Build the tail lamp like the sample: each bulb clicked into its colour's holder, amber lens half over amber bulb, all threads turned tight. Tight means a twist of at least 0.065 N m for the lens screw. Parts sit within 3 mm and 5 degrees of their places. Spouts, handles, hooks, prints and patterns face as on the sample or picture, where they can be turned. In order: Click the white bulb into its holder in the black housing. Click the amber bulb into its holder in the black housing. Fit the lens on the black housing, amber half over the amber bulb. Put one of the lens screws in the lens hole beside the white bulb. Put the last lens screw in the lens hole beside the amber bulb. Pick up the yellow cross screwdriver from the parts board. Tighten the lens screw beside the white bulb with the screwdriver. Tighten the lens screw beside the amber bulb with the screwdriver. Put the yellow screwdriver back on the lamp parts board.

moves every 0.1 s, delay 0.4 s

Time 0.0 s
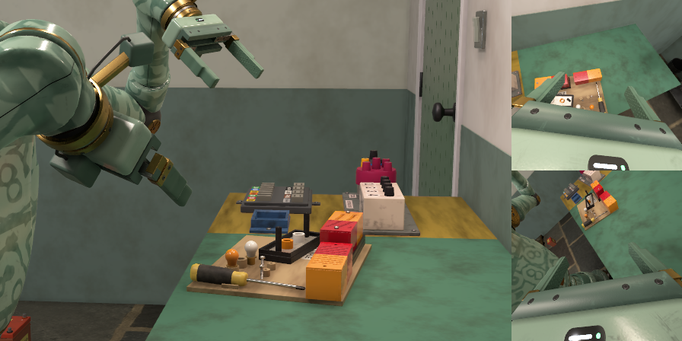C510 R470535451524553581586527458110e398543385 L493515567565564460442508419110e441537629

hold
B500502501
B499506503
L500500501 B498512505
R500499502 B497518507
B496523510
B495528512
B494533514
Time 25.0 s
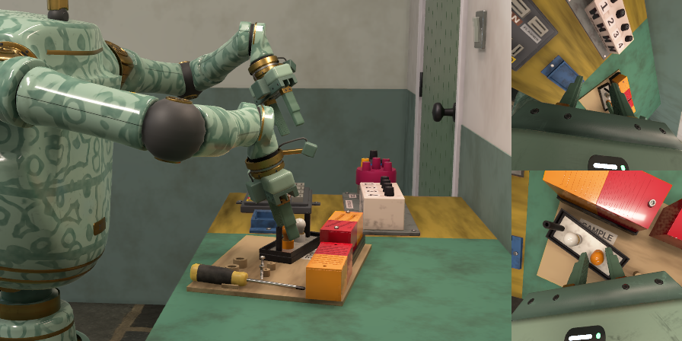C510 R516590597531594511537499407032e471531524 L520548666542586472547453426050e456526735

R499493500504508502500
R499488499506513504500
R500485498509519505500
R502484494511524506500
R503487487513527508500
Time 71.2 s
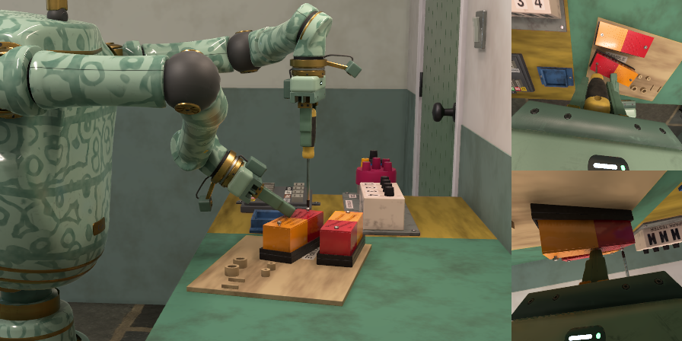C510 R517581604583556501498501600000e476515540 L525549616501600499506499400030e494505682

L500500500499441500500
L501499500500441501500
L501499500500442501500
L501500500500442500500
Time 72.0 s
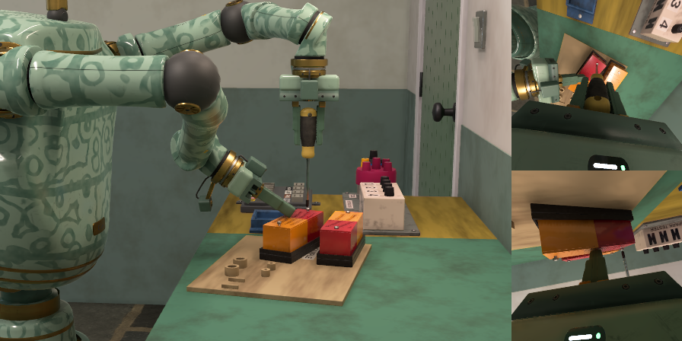C510 R517581604583556501498501600000e476515540 L525549616501600499599500517030e490489681

L501500500499441500500e499498500
L501500500500441500500e500500499
L501500501500442500500e500500500
L500500501500446500500e501503503
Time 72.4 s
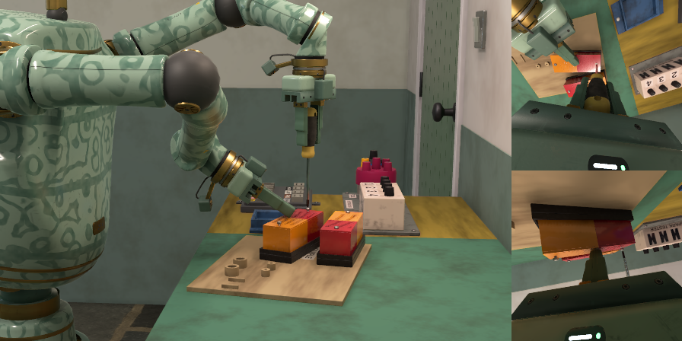C510 R517581604583556501498501600000e476515540 L525549616501600499549501587030e488482678

L500500500500466500500
L501500500
hold
hold
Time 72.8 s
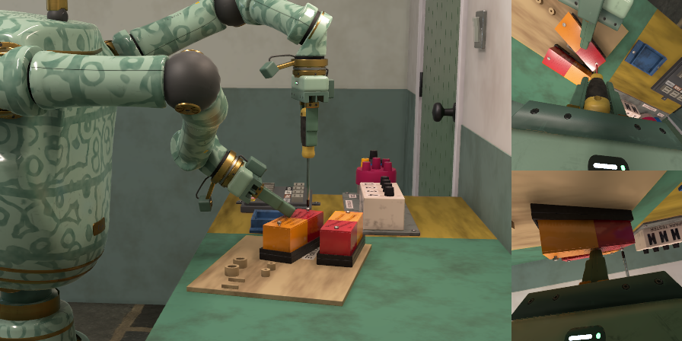C510 R517581604583556501498501600000e476515540 L525549616501600499459501591030e488482678

hold
hold
L500500500500499500500
L501501499
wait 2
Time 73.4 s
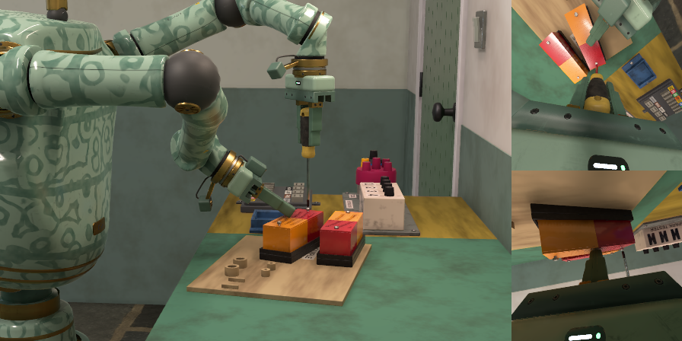C510 R517581604583556501498501600000e476515540 L525549616501600499456501590030e488482678

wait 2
L501500499
L501503499
L500507499500504501500
L501506499500525500500
L501504499499547500500
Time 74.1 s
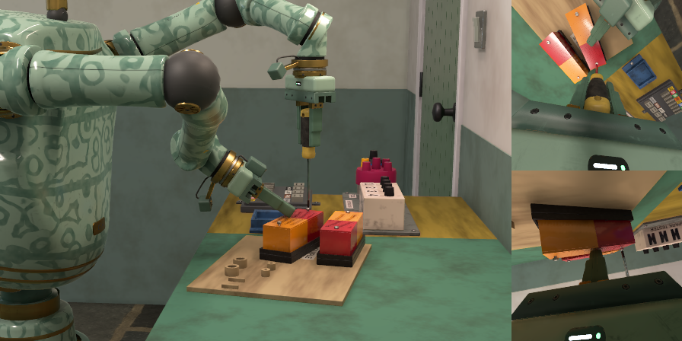C510 R517581604583556501498501600000e476515540 L525549616501600499455501589030e488482678

L501504500499557500500
L501504499499559500500
L501504499500560500500
L501504499500560500500
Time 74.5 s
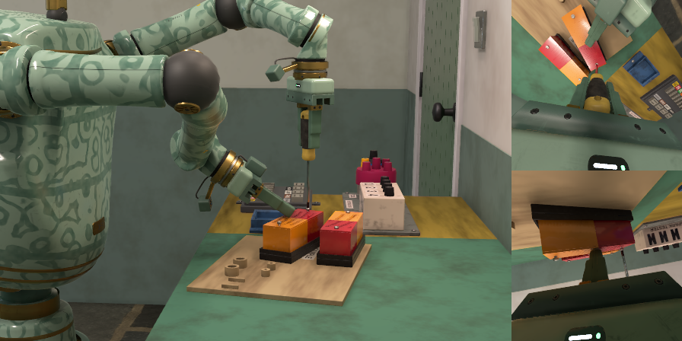C510 R517581604583556501498501600000e476515540 L525550615501600500480500598030e490486679

L501504499500560501500
L501504499500559501500
L500504500499559500500
L500504500499559500500
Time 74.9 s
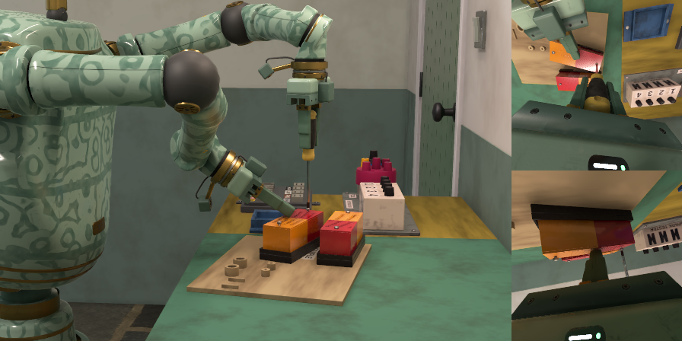C510 R517581604583556501498501600000e476515540 L525550615501600500563500578030e492495681

L501504500500559501500
L501504500500559501500
L500504500500559500500
L500504500500559500500
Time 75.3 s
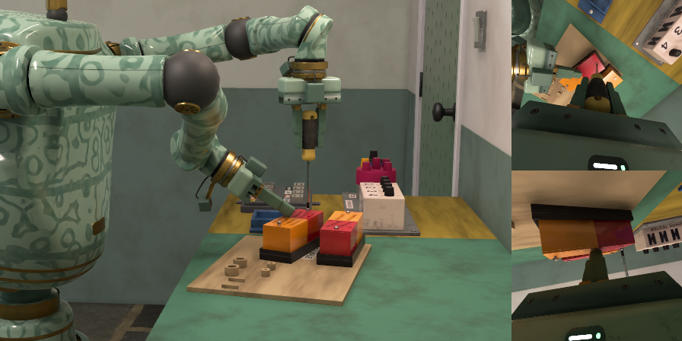C510 R517581604583556501498501600000e476515540 L525550615501600499600499499030e494503682

L501504500500559500500
L501504500500559501500
L501503500500560500500
L501503500500559500500
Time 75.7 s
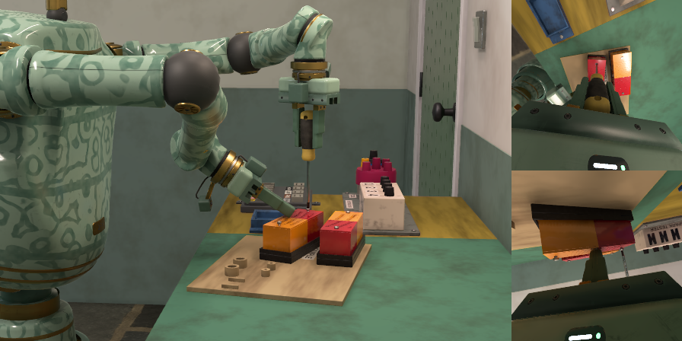C510 R517581604583556501498501600000e476515540 L525550616501600499562499422030e495511681

L502503500500560500500e500512498
L502503500500559500500e500505501
L502503500500559500500e500502501
L502503500500555500500e499502503
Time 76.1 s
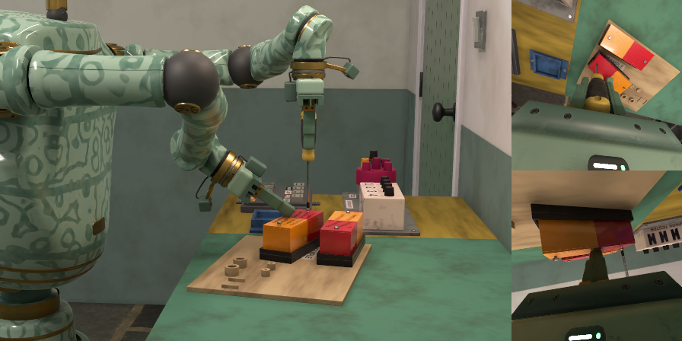C510 R517581604583556501498501600000e476515540 L525550616501600500477500403030e495518679

L502503500499534500500
hold
hold
hold
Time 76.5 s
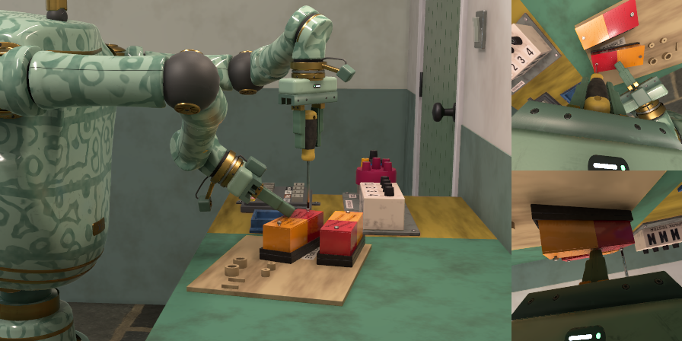C510 R517581604583556501498501600000e476515540 L525550616500600499410500456030e495518679

L501499500
L501496500500496499500
L501496499500476499500
L500498499499454500500
L500499500499444500500
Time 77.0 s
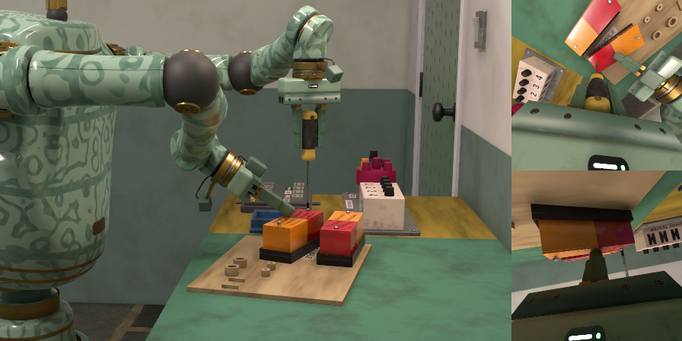C510 R517581604583556501498501600000e476515540 L525550616500600499403500474030e495518679

L500500500499441500500
L500500500499441500500
L501500500499441500500
L501500500499442501500
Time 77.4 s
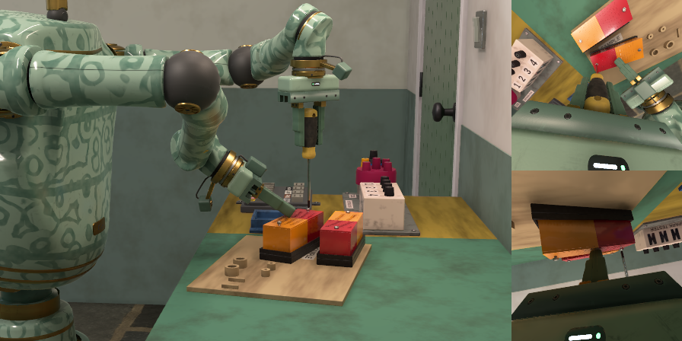C510 R517581604583556501498501600000e476515540 L525549616501600499425500433030e495512681

L500500500500442501500
L500500500500441500500
L501499499500442500500
L501499499500442500500
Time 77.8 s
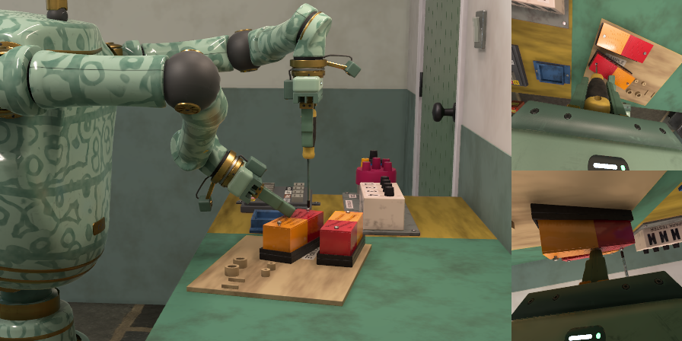C510 R517581604583556501498501600000e476515540 L525549616501600498517498401030e494503682

L501500500499441500500
L501500500499441500500
L501500500500441501500e494479493
L501500500500441501500
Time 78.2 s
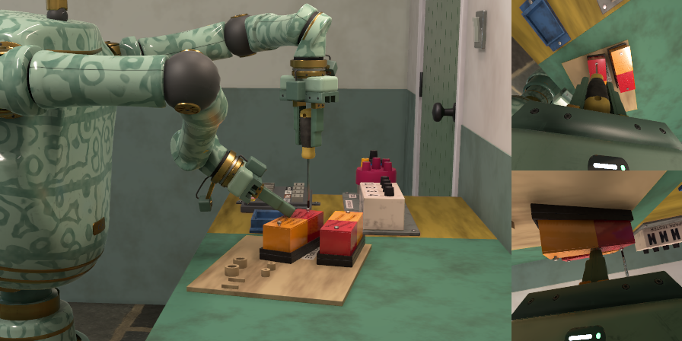C510 R517581604583556501498501600000e476515540 L525549615501600499581499442030e492495681

L501499500500442500500
L500499500500442500500
L501499500499442500500e496489495
L501500500499442500500e499498500
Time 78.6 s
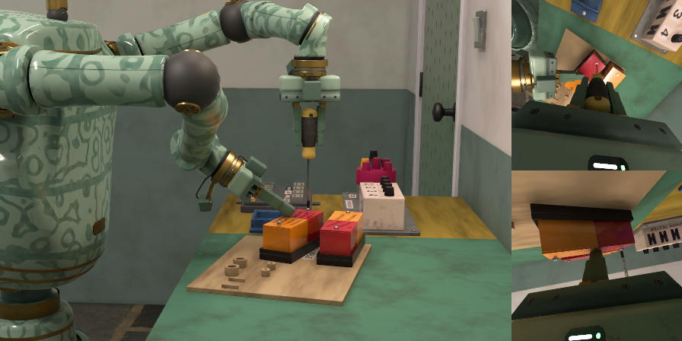C510 R517581604583556501498501600000e476515540 L525549615500600499596500528030e490486679

L501500501500442500500e500501502
L501500501500442500500e501502501
L500501500500446500500e501503502
L500504500500466500500
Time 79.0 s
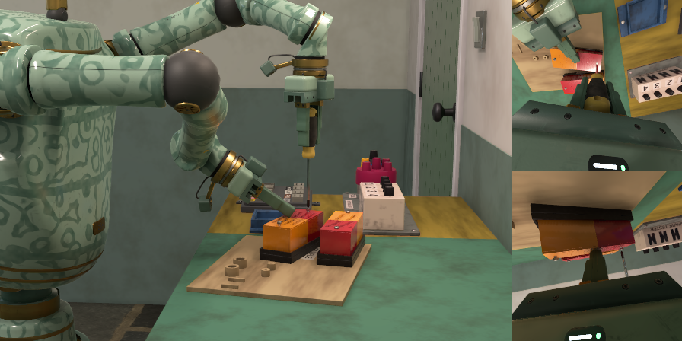C510 R517581604583556501498501600000e476515540 L525549615501600498539501592030e488482678

L501507500500492500500
L500506499500523500500
L501504499500547500500
L501504499499558501500
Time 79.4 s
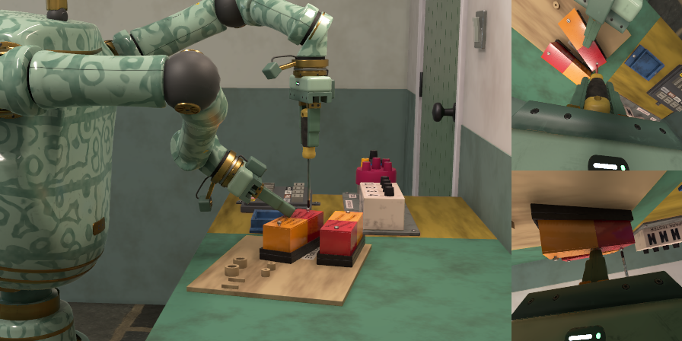C510 R517581604583556501498501600000e476515540 L525549615501600499460501592030e488482678

L501504500499560501500
L500504499499560500500
L500504499500560500500
L501504499500560501500
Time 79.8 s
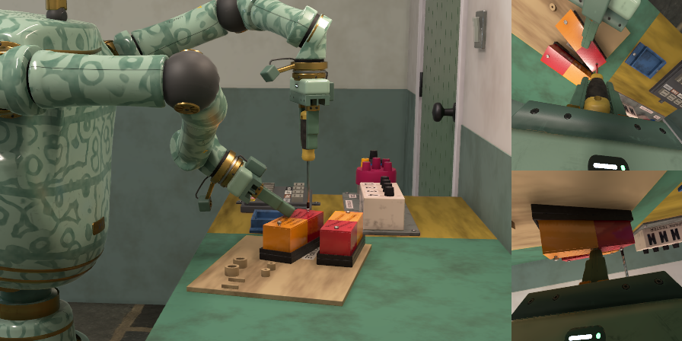C510 R517581604583556501498501600000e476515540 L525550615501600499512500599030e490488679

L501504500500560501500
L500504500499560500500
L500504500499560500500
L501504499500559500500
